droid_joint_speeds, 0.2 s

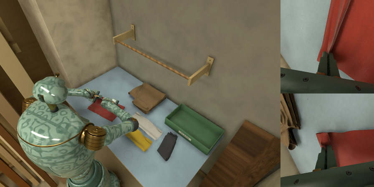R joints 62 17 -81 97 54 -101 24, 526 -35 41, 58 -1 -82, -81 9 -57, 2. L joints 63 40 -81 104 54 -84 2, 549 184 37, 57 2 -82, -82 6 -57, 3. Torso joints 350. Base. Camera -230 -671 1158, 62 34 -70, 45 -89 -2

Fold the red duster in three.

[-0.11, 0.01, -0.07, 0.04, -0.13, 0.03, 0.07, 0.96, -0.09, 0.02, -0.03, 0.06, -0.12, 0.02, 0.08, 1.00, 0.000, 0.000, 0.000, 0.00]
